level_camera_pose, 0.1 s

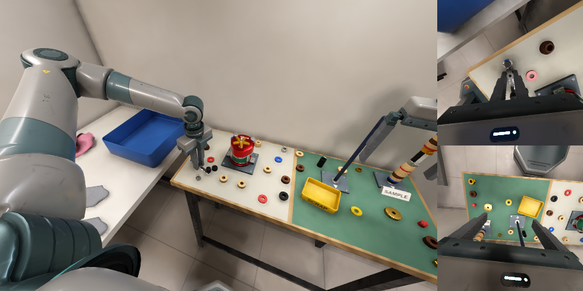R 455 326 284, 0 100 0, -90 0 44, 128. L -84 527 458, 0 100 0, 68 0 73, 19. Base. Camera 1319, 0 68 74, 100 0 0
R614581321500600500410500544128 L479632365500600500568500573019 B500500500

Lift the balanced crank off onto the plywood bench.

R614582321500600500410500544128 L479632365500600500568500573031
